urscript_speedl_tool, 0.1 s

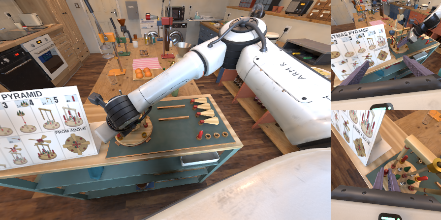R -208 398 257, -44 83 34, 61 0 79, 15. L -406 235 19, 25 56 79, 97 -12 -22, 128. Base. Head -21 47. Camera 496, 0 73 69, 100 0 0

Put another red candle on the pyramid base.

speedl(in_tool([-0.011, 0.000, 0.017, 0.00, 0.00, 0.00]), a=5) # right
rq_move(255) # right
speedl(in_tool([0.000, 0.000, 0.000, 0.00, 0.00, 0.00]), a=5) # left
rq_move(0) # left
set_base([0.000, 0.000, 0.00])
set_head([0.00, 0.00])
